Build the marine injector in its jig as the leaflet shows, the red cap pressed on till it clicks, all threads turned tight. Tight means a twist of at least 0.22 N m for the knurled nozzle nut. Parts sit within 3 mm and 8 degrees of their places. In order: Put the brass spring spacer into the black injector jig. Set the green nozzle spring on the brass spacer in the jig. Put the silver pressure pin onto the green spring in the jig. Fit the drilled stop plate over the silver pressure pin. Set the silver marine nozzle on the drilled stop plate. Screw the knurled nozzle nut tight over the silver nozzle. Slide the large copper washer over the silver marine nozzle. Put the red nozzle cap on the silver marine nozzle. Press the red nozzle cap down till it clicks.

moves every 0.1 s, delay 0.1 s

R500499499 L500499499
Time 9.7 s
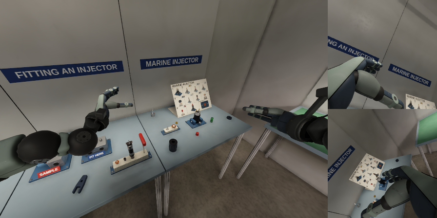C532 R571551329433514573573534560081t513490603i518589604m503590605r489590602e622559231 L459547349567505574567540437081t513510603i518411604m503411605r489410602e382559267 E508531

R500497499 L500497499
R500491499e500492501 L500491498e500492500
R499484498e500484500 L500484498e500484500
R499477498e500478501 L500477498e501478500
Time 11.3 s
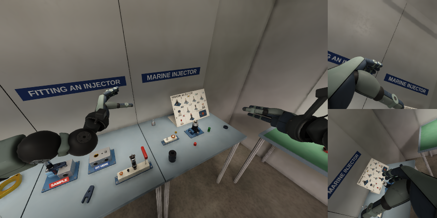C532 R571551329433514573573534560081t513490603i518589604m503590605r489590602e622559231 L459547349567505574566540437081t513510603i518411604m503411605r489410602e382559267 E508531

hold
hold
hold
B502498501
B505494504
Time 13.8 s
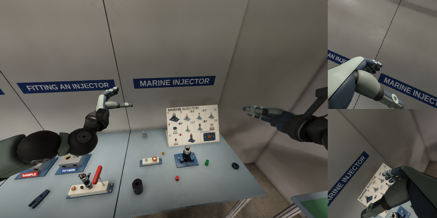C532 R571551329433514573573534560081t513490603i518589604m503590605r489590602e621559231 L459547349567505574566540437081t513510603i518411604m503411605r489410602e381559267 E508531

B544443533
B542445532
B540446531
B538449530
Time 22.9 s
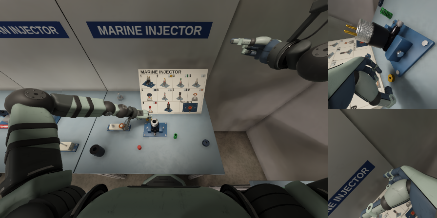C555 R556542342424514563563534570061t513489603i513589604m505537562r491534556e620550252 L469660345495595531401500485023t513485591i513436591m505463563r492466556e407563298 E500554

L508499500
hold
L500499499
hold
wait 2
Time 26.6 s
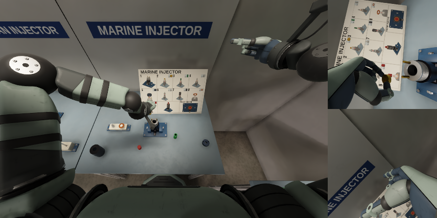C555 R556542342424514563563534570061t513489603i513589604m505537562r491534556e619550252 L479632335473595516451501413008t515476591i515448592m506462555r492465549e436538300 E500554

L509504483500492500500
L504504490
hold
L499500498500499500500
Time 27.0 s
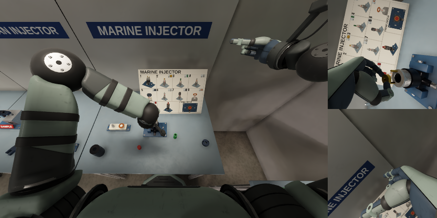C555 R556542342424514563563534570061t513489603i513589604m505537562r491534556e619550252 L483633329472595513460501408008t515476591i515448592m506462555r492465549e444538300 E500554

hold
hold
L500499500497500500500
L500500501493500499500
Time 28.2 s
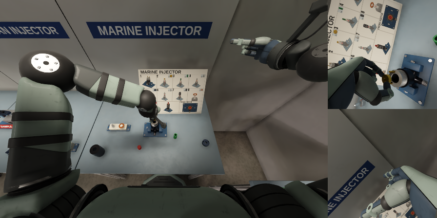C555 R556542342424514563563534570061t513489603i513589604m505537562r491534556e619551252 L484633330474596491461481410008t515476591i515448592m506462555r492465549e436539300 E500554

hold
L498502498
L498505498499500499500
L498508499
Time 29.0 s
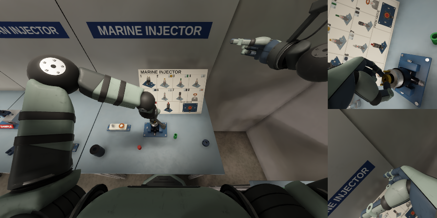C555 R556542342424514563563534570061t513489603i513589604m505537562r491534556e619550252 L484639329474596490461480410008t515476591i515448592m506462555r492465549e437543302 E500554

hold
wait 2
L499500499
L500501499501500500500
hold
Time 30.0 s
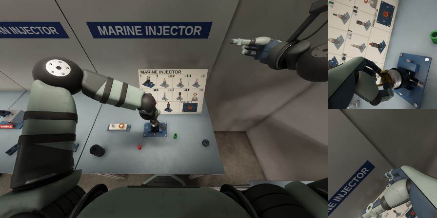C555 R556542342424514563563534570061t513489603i513589604m505537562r491534556e619550252 L484641329474596491461481410008t515476591i515448592m506462555r492465549e437544303 E500554

Lt499497498i500504499r500499499
L498499500r500499500
Lm500501500
Lt500499498i501503499m500501501r500500501
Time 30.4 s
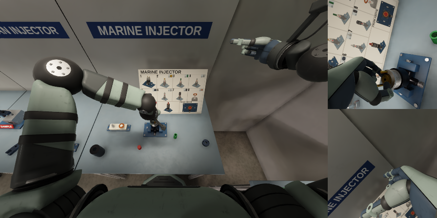C555 R556542342424514563563534570061t513489603i513589604m505537562r491534556e619550252 L484641330474596491461481410008t514476591i515448592m506462555r492464549e437544303 E500554

L499500499m500501502r500501501
Lr500501501
hold
L500499498502500499500
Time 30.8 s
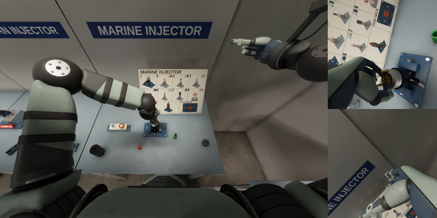C555 R556542342424514563563534570061t513489603i513589604m505537562r491534556e619550252 L484641330474596491461481410008t514476590i515448592m506463556r492465550e437544303 E500554

L500499497504500498500
L500499497503500498500
hold
hold
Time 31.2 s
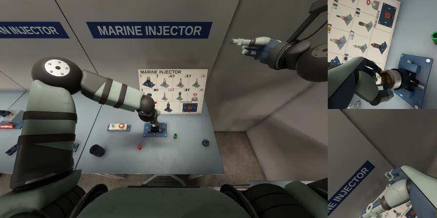C555 R556542342424514563563534570061t513489603i513589604m505537562r491534556e619551252 L484640329476597494460485409008t514476590i515448592m506463556r492465550e437544303 E500554

hold
L498498500502500500500
L498497500504500499500
hold
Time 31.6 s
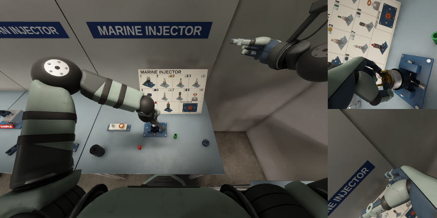C555 R556542342424514563563534570061t513489603i513589604m505537562r491534556e619550252 L484640330477597497460488409008t514476590i515448592m506463556r492465550e437543302 E500554

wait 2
L499500499
L499501499
L499502499
L499502499
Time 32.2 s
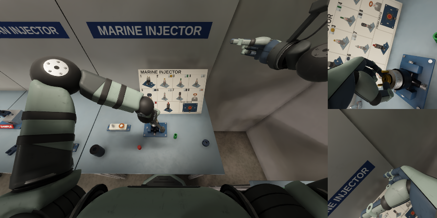C555 R556542342424514563563534570061t513489603i513589604m505537562r491534556e619550252 L484640330477597498460489409008t514476590i515448592m506463556r492465550e437544303 E500554

L499501499
hold
hold
R495510496501496497500t500503501i500497501 Lt500499500i500502500
R492522494502492494500t500507501i500494501 L497499499t500501500i500501500
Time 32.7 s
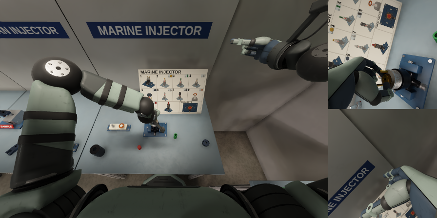C555 R555544342422514562562532571060t513490603i513588604m505537562r491534556e620552252 L484641330477597498460489409008t514476590i515448592m506463556r492465550e437544303 E500554

R490534492502488492500t500510501i500491501 L489495502500500498500i500499500e482503498
R487540491503486490500t500511500i500490500 L479491506500500496500
R484544490503484489500t500510500i500490500 L467488508498499492500t500502500i500497500m500500501
R483546489503484488500t500510500i500490500 L458486507497499490500t499505501i499493500m500500503r500501503
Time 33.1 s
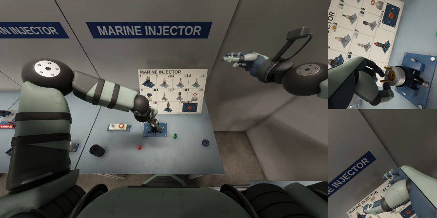C555 R551558339416522549553523581043t513501604i513577605m505537562r491534556e622561248 L478638332481598497460490409009t514477590i515447592m506463556r492465550e423544300 E500554

R483547489503483488500t500506500i500494500 L453488501497499487500t499508500i498490499m500500504r500501504
R483547489503483489500t500505500i500494500 L451490495497499485500t499506500m500500504r500501504
R484547489503483489500t500503500 L450492492496499484500t500502500r500500503
R485546489504483488500t500503500 L450493490496499484500i500499500
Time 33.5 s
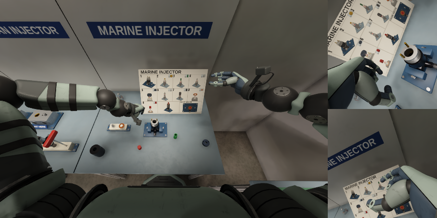C555 R544581333410536526532511594030t513510604i513567605m505537562r491534556e625568245 L457634331503600491459493409022t513485590i514437591m506463561r492466554e393549282 E500554

R485547489504483488500t500503500i500496500 L450494489496499484500m500500501
R484547490503483488500t500510499i500489499m501500498r500500498 L451495489496499484500
R484547490503484488500t499500500i499500500m501500500r501500500 L454495490496499485500
R484547490503484488500t500498500r500500501 L458496491496498486500
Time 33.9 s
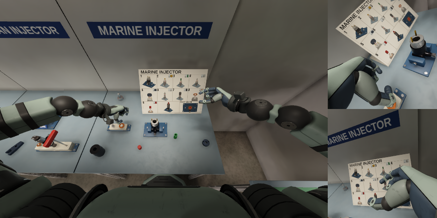C555 R538599330413549509512504599021t513516604i513561605m505537561r492534555e624570249 L440632327524596487459497409021t513484591i514437591m506463562r492466555e376562258 E500554

R484547490503483488500m500500501r500500501 L466496492497499489500
R484547490503483489500i500503500 L475497493498499492500
R485547489504483489500e492504527 L486498496499500495500
R485547489504483488500e490506529
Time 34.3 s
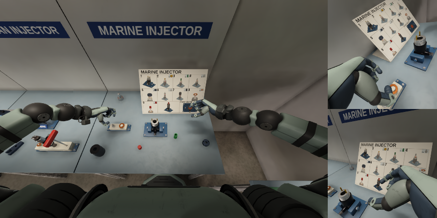C555 R532619325422562491488499599027t513512604i512566605m506537562r492534556e622570259 L427630324538591484460500408021t514484591i514437592m506463562r492466555e372570248 E500554

R484546489503484488500
R484546489503484489500
R485543490503485490500
R486538491503487491500
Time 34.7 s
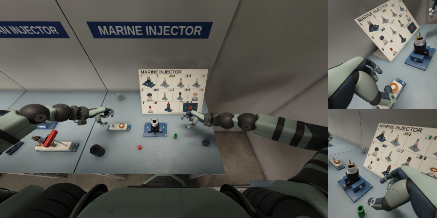C555 R525642320439576476462499592027t513512604i512567605m506537562r492534556e615572273 L427630324539591483460500408021t514484591i514437592m506463562r492466555e372570248 E500554

R489529492502490492500
R493520494501492494500
R497510496501496497500
hold
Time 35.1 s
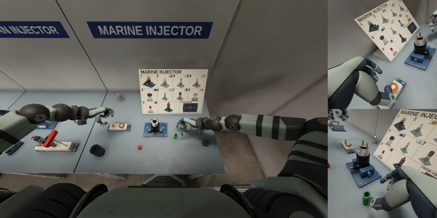C555 R522651317449581471451501587027t513512604i512567605m506537562r492534556e610574280 L427630324539591483460500408021t514484591i514437592m506463562r492466555e373570247 E500554

hold
hold
hold
hold
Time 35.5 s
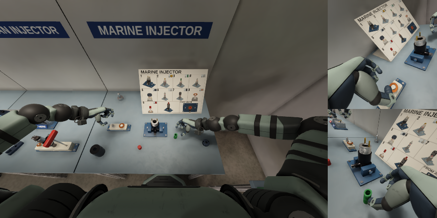C555 R522651317449581471452500587027t513512604i512567605m506537562r492534556e610574280 L427630324539591483460501408021t514484591i514437592m506463562r492466555e372570248 E500554

L501500499
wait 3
R496507495t500504500i500497500
R491515492500499501500t500506500i500495500
R490518491i500495500
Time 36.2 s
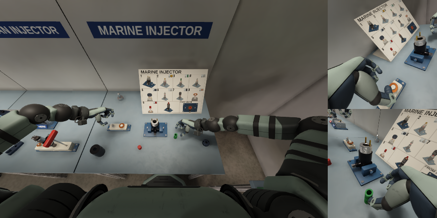C555 R519655315449581471451500587022t513516604i512564605m506537562r492534556e609576281 L427630324539591483460500408021t514484591i514437592m506463562r492466555e372570248 E500554

R492514493t500504500i500495500
R495508496t500504500i500495500
Rt500504500i500495500
Rt500504500i500495500
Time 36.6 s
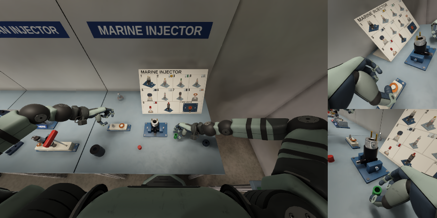C555 R517658314449581471451500587015t513520604i512558605m506537562r492534556e607579283 L427630324539591483460500408021t514484591i514437592m506463562r492466555e372570248 E500554

Rt500504500i500495500
Rt500504500i501495500
Rt500504500i501495500
Rt500504500i501495500
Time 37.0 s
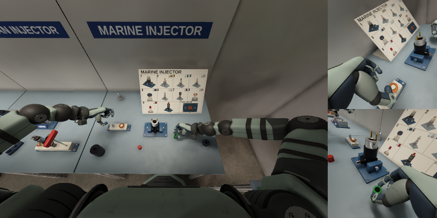C555 R517658314449581471451500587009t513523605i513553606m506537562r492534556e607579283 L427630324539591483460500408021t514484591i514437592m506463562r492466555e372570248 E500554

Rt500503499i500497499
Rt500507498i500493498m500500498r500500498
Rt501511496i502489496m500500497
R501498499r500500497
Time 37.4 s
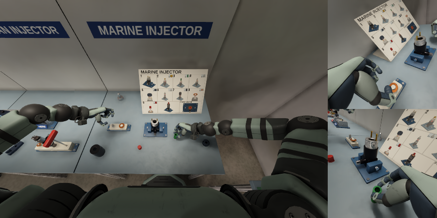C555 R517658314449581471451500587007t513525604i513552605m506537560r492534554e607579283 L427630324539591483460500408021t514484591i514437592m506463562r492466555e372570248 E500554

R500489499500502500500t501512497i502488496m500500497
R499479499500505500500r500500498
R497468500500509500500m500500497r500500498e506488493
R494461501500513500500e506485494
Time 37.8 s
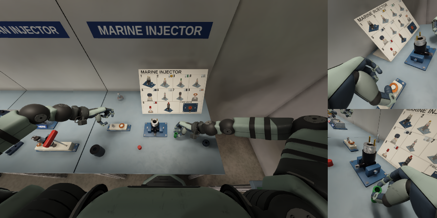C555 R516649315446581476459500591007t513525604i513552605m506537557r492534551e609575281 L427630324539591483460500408021t514484591i514437592m506463562r492466555e372570248 E500554

R488459503500515500500m500500497r500500498 Le501499502
R483462505500517500500
R478468507500517500500m500500498r500500498
R476471508500518500500
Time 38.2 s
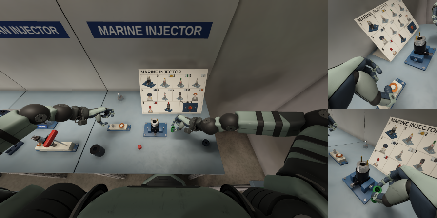C555 R508634318442581489482501598007t513525604i513552605m506537554r492534549e606567285 L427630324539591483460500408021t514484591i514437592m506463562r492466555e372570248 E500554

R475474508500518500500m500501498r500501498
R475474508500518500500
R473476508500517500500
R472479509500517500500
